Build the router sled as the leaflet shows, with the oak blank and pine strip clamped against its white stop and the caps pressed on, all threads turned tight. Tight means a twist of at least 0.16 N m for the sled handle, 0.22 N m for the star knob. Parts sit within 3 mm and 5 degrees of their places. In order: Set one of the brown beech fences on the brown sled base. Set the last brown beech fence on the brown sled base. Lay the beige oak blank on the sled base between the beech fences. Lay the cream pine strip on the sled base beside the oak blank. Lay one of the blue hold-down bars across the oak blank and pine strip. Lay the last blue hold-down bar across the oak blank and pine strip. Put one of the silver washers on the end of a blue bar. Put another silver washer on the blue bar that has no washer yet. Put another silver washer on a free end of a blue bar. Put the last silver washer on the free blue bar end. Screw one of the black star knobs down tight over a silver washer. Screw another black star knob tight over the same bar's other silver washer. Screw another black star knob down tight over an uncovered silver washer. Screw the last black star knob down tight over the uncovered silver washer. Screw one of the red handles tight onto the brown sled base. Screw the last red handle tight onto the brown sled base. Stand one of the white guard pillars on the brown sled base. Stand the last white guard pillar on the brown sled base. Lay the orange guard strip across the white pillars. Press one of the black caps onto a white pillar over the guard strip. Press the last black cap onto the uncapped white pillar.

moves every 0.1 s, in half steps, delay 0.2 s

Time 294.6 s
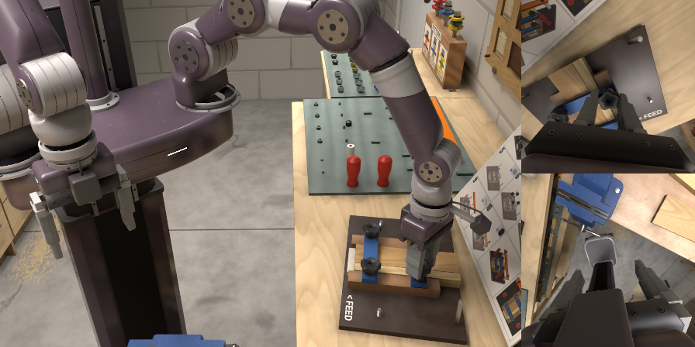C533 R435621398499600501416499445094e401514433 L565677435499600500426500433035e529564458

L498502501
L498504501
L498504501
hold
L498500501500506500500
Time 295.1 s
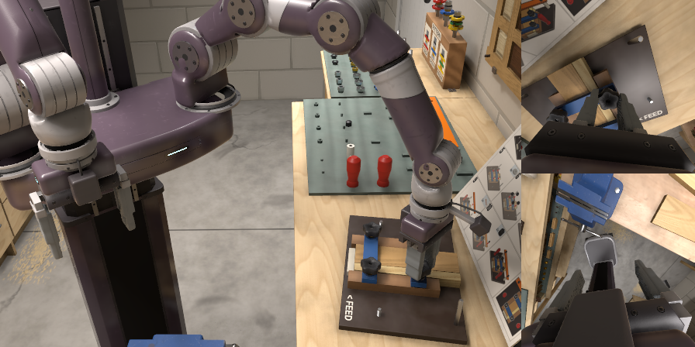C533 R434621398499600501416500445094e401514433 L565678435499600500426499433035e530565458

L498500501500530500500
L498502501500558500500
L498502501500586500500
L498502501500606500500
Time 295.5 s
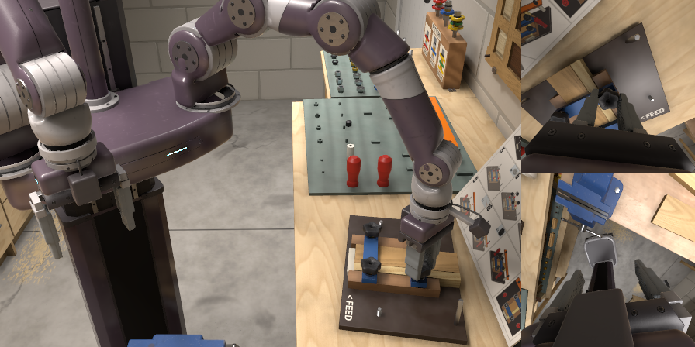C533 R434621398499600501416500445094e401514433 L565678435499600500416499445035e530565458

L498502501500614500500
L498502501500616500500
L498502501500616500500
L498502501500616500500
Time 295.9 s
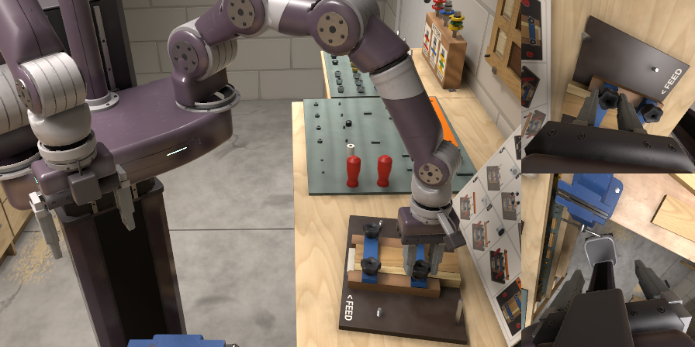C533 R434621398499600501416500445094e401514433 L565678435499600501402499520035e530565458

L498502501500616500500
L498502501500616500500
L498502501500616500500
L498502501500618500500
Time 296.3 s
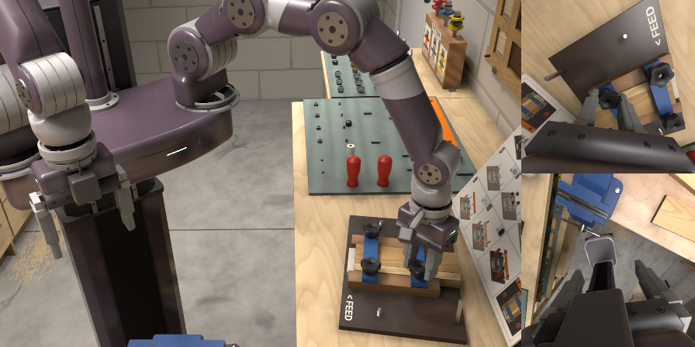C533 R434621398499600501416500445094e401514433 L565678435499600501452499588035e530565458

L498502501500616500500
L498502501500616500500
L498502501500616500500
L498502501500616500500
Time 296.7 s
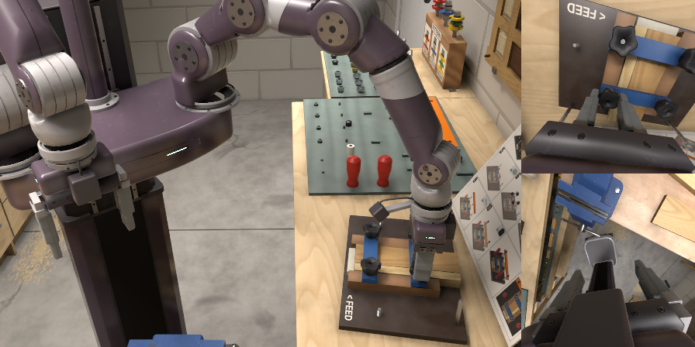C533 R434621398499600501416500445094e401514433 L565678435499600500537500593035e530565458

L498502501500616500500
L498502501500616500500
L498502501500616500500
L498502501500616500500
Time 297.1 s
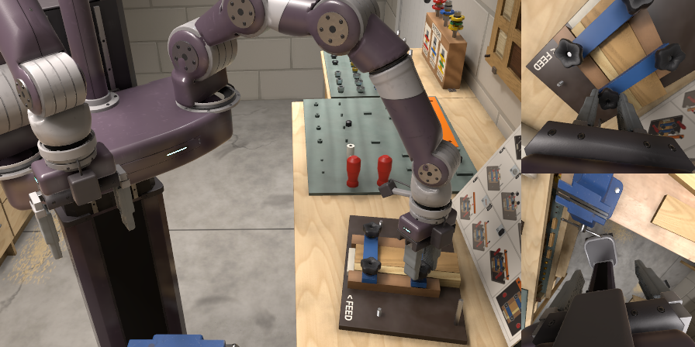C533 R434621398499600501416500445094e401514433 L565678435499600500595501531035e530565458

L498502501502616499500
L498502501502616499500
L498502501500616500500
L498502501500616500500
